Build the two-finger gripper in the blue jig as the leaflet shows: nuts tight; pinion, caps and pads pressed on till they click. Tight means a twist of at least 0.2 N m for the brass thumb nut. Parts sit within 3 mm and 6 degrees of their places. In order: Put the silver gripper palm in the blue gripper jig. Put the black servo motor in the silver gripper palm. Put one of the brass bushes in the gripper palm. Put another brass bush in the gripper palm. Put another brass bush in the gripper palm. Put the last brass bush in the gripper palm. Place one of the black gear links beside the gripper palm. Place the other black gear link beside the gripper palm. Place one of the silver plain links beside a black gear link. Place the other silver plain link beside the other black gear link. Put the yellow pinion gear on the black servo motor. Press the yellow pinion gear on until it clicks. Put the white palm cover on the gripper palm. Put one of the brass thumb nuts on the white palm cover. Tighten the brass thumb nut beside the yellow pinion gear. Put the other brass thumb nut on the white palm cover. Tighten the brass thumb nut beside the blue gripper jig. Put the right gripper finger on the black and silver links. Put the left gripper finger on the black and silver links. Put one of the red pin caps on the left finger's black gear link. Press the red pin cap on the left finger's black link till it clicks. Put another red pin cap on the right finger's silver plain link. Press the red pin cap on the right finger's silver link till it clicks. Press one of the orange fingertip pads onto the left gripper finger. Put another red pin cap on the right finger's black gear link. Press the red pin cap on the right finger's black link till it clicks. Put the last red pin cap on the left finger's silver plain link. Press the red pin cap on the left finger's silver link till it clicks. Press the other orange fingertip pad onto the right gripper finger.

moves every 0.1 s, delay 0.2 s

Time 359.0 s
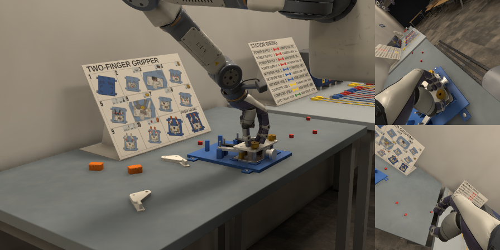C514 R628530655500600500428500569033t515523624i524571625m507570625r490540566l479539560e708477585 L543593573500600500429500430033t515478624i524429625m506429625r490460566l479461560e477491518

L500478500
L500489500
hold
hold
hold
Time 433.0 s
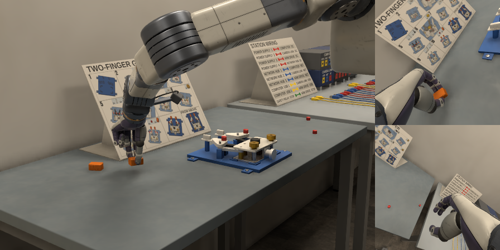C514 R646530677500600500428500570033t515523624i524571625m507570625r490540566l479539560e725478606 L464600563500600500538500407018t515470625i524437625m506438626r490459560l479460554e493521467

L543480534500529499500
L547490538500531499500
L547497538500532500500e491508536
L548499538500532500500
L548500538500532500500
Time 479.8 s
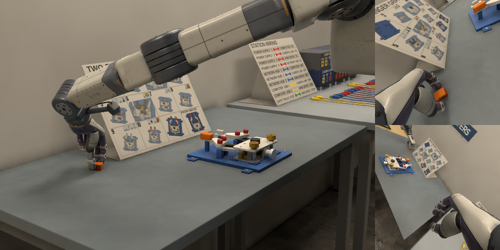C514 R647530677500600500401500516018t515530625i524564626m507564626r490540566l479539559e724486614 L436608570500600500484500401035t515478624i524429625m507428625r490459566l479461559e490530503

hold
Lt500495500i500504500m500505500
hold
Lt500495500i500504500m500505500
Lt500496500i500504500m500505500
Lt500496500i500504500m500505500
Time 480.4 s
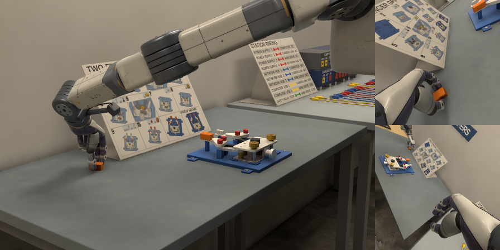C514 R647530677500600500401500516018t515530625i524564626m507564626r490540566l479539559e724486614 L436608570500600500484500401027t515474624i524432625m507432625r490459566l479461559e490531503

Lt500496500i500504500m500505500
Lt500501500i500504500m500501500
Lt500499500i499500500m500501499
Lt500494498i499501499m500503498r500500498l500500499
Lt501492498r500500497l500500497
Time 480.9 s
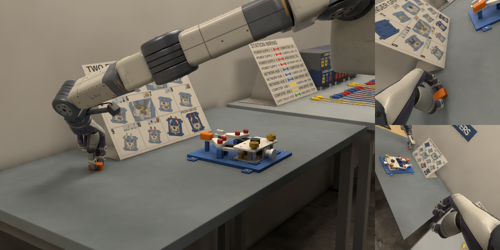C514 R647530677500600500401500516018t515530625i524564626m507564626r490540566l479539559e724486614 L436608570500600500484500401020t515472625i524437625m507437626r490459566l479461559e490531503

Lr500500497l501500497
Lt500495499i500503500r500500497
Lr500500497l501499498
Lr500500497
hold
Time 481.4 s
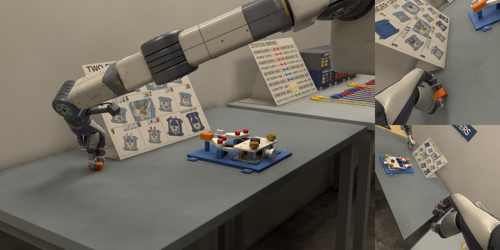C514 R647530677500600500401500516018t515530625i524564626m507564626r490540566l479539559e724486614 L436608570500600500484500401019t515470624i523436625m507437625r490460563l479461557e490531503

Li500502499r500499498l500499499
hold
L500498500
L500495500
L500492500
L501485501500501500500
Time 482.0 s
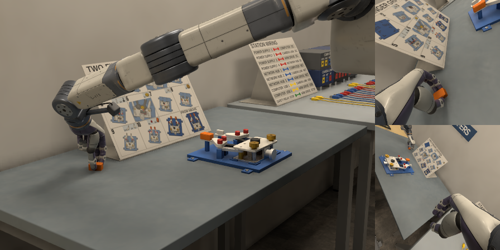C514 R647530677500600500401500516018t515530625i524563626m507564626r490540566l479539559e724486614 L436608570500600500484500401019t515470624i524437625m507437625r490459559l479459554e490530503

L504474502
L511463506500502500500
L523459511500505500500e494478476
L536463518500507500500e495479480
L547474523500509500500e497484485
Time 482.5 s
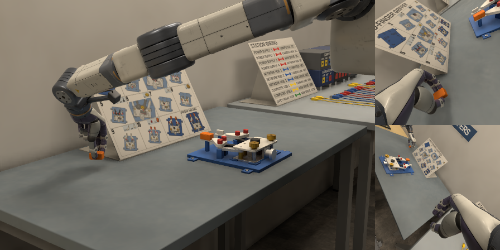C514 R647530677500600500401500516018t515530625i524564626m507564626r490540566l479539559e724486614 L437599571500600500483500401019t515470624i524437625m507437625r490459559l479459554e488526497

L552486527500510499500e499491493
L554494528500511499500
L554498528500511499500
L555500528500510500500
L554500527501510500500
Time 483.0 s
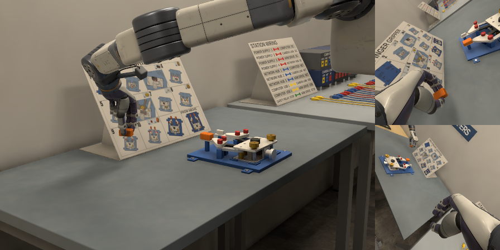C514 R647530677500600500401500516018t515530625i524563626m507564626r490540566l479539559e724486614 L459587582500600500469500405019t515470624i524437625m507437625r490459559l479459554e486519492

L555500528501510500500e499501517
L554500527500511499500
L554500528500511499500
L554500527500511499500
L555500528500510500500e502502529
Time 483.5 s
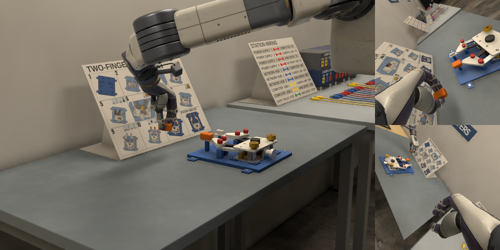C514 R647530677500600500401500516018t515530625i524564626m507564626r490540566l479539559e724486614 L482587594499600500454500411019t515470624i524437625m507437625r490459559l479459554e486520498

L554500527500510500500
L553500527500510500500
L547503524500509500500
L540507520500508500500
L528510514500506500500
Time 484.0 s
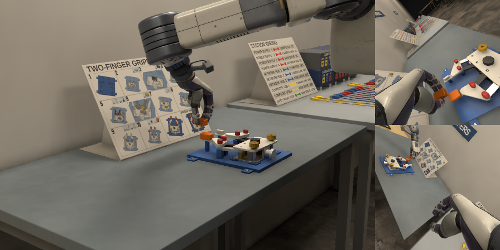C514 R647530677500600500401500516018t515530625i524564626m507564626r490540566l479539559e724486614 L511587609500600500438500421019t515470624i524437625m507437625r490459559l479459554e488522512

L515510507
L505508503
hold
hold
hold
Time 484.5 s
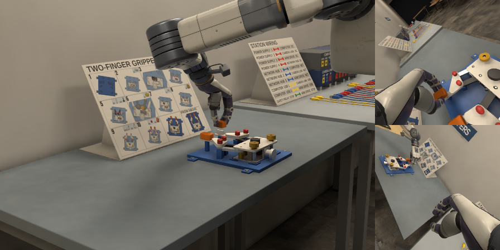C514 R647530677500600500401500516018t515530625i524564626m507564626r490540566l479539559e724486614 L523591615500600500432499427019t515470624i524437625m507437625r490459559l479459554e491526521

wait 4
L501501500500499500500
L501502500500497500500e499497499
L501503499
L500503500
L500504500
